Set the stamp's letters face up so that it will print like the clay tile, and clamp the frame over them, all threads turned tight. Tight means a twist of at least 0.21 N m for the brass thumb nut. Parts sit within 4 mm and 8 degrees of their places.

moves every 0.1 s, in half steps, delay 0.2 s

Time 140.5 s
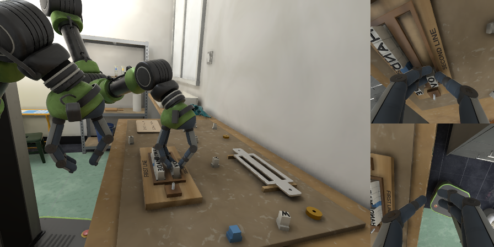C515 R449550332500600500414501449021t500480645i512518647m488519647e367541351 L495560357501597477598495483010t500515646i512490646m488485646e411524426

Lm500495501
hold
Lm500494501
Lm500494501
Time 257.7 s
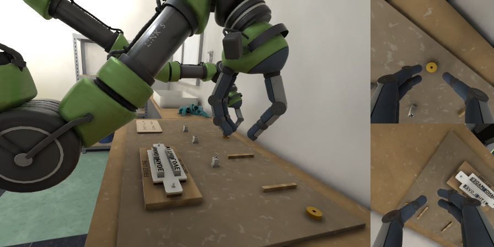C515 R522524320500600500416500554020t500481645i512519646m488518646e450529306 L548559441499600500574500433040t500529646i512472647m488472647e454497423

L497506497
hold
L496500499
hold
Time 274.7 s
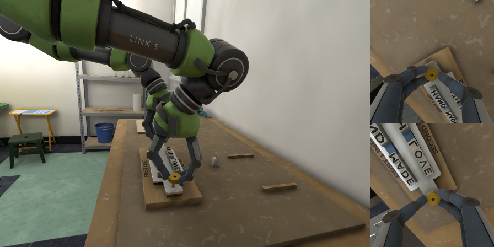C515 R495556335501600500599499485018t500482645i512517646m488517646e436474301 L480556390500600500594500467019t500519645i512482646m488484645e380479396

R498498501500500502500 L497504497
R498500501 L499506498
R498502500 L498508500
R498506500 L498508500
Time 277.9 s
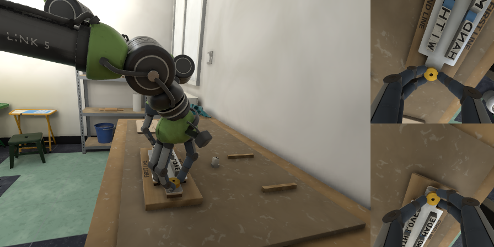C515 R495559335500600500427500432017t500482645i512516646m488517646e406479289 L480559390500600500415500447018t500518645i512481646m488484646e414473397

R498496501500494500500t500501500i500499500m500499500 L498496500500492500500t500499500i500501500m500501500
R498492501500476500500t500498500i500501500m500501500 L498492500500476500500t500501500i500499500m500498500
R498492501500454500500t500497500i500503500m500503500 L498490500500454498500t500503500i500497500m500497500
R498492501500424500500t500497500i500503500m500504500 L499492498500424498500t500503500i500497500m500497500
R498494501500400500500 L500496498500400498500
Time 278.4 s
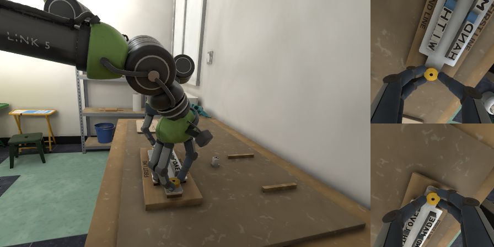C515 R495558335500600500432500426021t500480645i512518646m488518646e407479289 L480558390500600500420500440021t500519645i512480646m488482646e412473397

R498496501502382500500i500502500 L500498498500382500500t500502500i500499500m500498500
R500498502502376499500t500499500i500502500 L500498498498376500500t500502500m500498500
R500498502502372499500t500499500i500502500m500501500 L500498498498374500500m500498500
R498498501502372500500t500499500i500502500m500501500 L499498498499372498500
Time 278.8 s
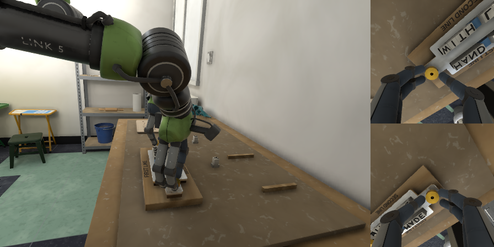C515 R495558335499600499482499402026t500478645i512521646m488522647e414479291 L480558390500600501464501407027t500522645i512478646m488479646e403476398

R498496501502372500500t500499500 L498498500499372498500t500501500
R496498499502372500500 L498498500499372498500m500499500
R496498499500374500500 L498500500499374498500
R496500499500376502500 L498500500499376498500
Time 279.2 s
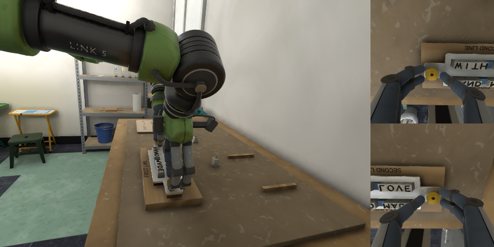C515 R495558335501600500552500415029t500476645i512523646m488522647e426477295 L481558390499600501536501407029t500524645i512478646m488478646e390479397

R498500500500392502500 L498502500499392498500
R498502500500412502500t500504500i500496500m500496500 L500502498499412496500t500496500i500504500m500504500
R498502501500444502500t500505500i500495500m500495500 L500502498501444496500
R498502501t500505500m500495500 L500502498500472498500t500496500i500505500m500504500
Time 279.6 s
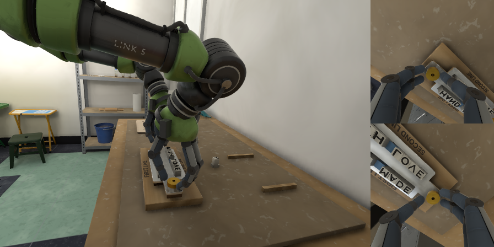C515 R495558335501600501594500466029t500476645i512523646m488522647e435475300 L480558390499600500586501450029t500524645i512478646m488477646e382479396

R498502500500494500500t500501500i500499500m500499500 L499500498500492500500t500496500i500504500m500505500
R498502500500508500500t500504498i500498499m500497499 L499502498500506500500t500497499i500502499m500502499
R498500500500532500500t500507497i500495498m500495498 L496500499500532500500t500494497i500504498m500504498
R498500500500558500500t500509497i500494498m500493498 L496500499500558500500t500490496i500507497m500506497
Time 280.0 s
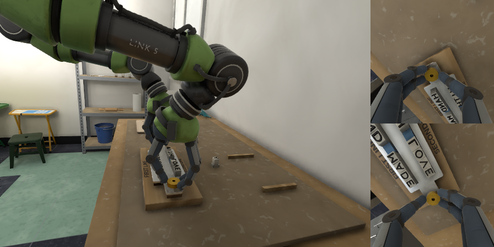C515 R495558335500600500599500483022t500480646i512519647m488519647e436474301 L481558390500600500594500466021t500520645i512482647m488482646e381479396

R500500500500594500500 L496500499500594500500m500505499
R500498500500622500500t500506498i500496499m500495498 L498500500500622500500m500505499
R500498500500640500500t500507498m500495498 L496498499500642500500
R500498500500648500500t500508498i500495499m500494498 L497498497498650500500i500505499
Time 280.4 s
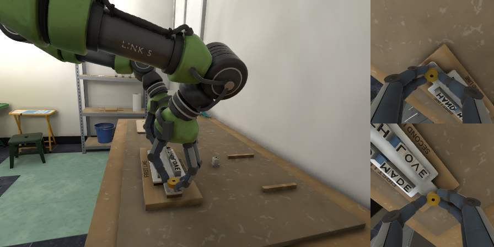C515 R495559335500600500586500449019t500481645i512517646m488518646e431476297 L481559390500600501576501435018t500519644i512484645m488484645e385479396

R498498500502652500500t500509497 L496498499498652501500
R498498500502652500500t500510497i500494498m500493498 L496498499498652501500
R498500500502650499500 L496498501497650503500
R498500500500644498500 L496498501499646504500
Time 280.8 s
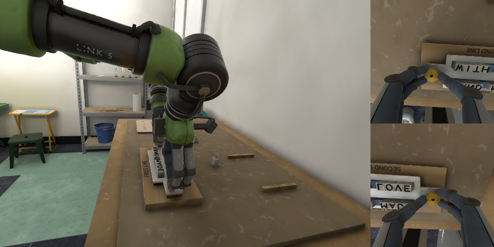C515 R495559335500600499520499402019t500482645i512517646m488517646e418479292 L480559389501600502502502400018t500518644i512483646m488484646e399477398

R498498500503628497500 L498498501499628504500
R498498501503606497500 L496498499499606504500
R500498502503570497500 L496498499499570504500
hold
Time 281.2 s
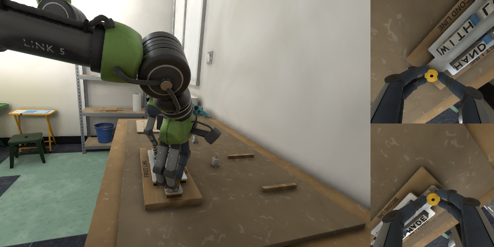C515 R495559335499600500444499417018t500482645i512517646m488517646e408479289 L480559390501600500430501428018t500518644i512484646m488484646e411474397

hold
Lt500496499i500504499m500503499
R498498501 Lt500495499m500504499
Lt500496499
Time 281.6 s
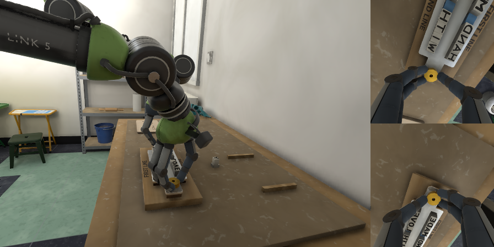C515 R496559335500600501427500432018t500483645i512518646m488518646e407479289 L480559389500600500416500446018t500518644i512483646m488483646e414473397

Lt500497499i500502499m500502499
L498498500500498498500t500499500i500501500m500501500
Rt500504499i500496499m500495499 L498496500500488498500t500501500i500499500m500499500
R498496501498496500500t500501500i500499500m500499500 L498492500500470500500t500503500i500497500m500497500
R498496501498484500500t500499500i500501500m500501500 L500492500500444500500m500497500
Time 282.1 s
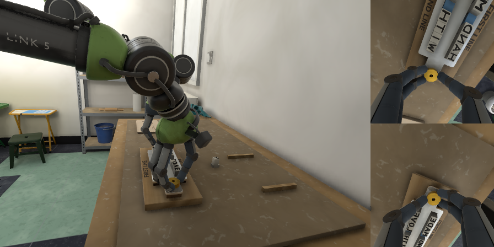C515 R496559335500600501427500432019t500482645i512518646m488518646e407479289 L480559389500600500417500445020t500519645i512482646m488482646e413473397

R498492501500462500500t500498500i500503500m500503500 L500494502500414500500
R496492501500432500500t500497500i500503500m500503500 L498496501500392500500t500501500i500498500
R496494501500400500500 L496498499500380498500t500501500i500498500m500499500
R496496501500376498500t500497500i500501500m500502500 L496498499499378498500t500501500
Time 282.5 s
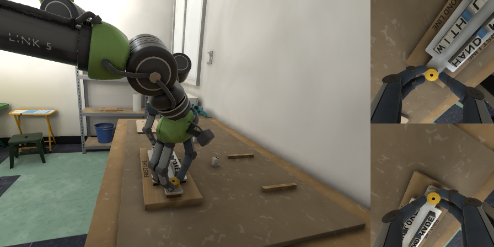C515 R495558335499600500440500420024t500480645i512521646m488521647e408479289 L480558390500600501446501416025t500521645i512479646m488479646e408475398

R498496501502360499500 L498498500499376498500t500502500m500499500
R500496502502352499500 L498498500498374500500i500499500m500499500
R500498502502348500500t500499500i500501500 L498498500498374500500
R498498500502348500500t500499500 L498500500499374498500
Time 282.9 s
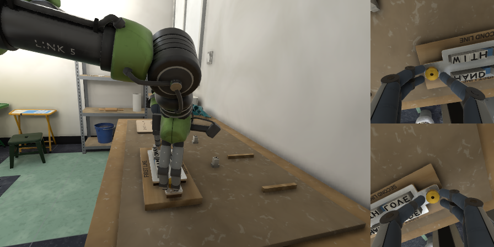C515 R495558335500600499511499401028t500477645i512522646m488522647e417479292 L480558390500600501515501401028t500523645i512478646m488478646e395478397

R498500500501348502500 L500500500499374498500
R496500499500356502500 L500500500500380498500
R496500499500376502500 L500500500501396496500
R496500499500406502500t500505500i500495500m500495500 L500502498499422496500t500496500i500504500m500504500
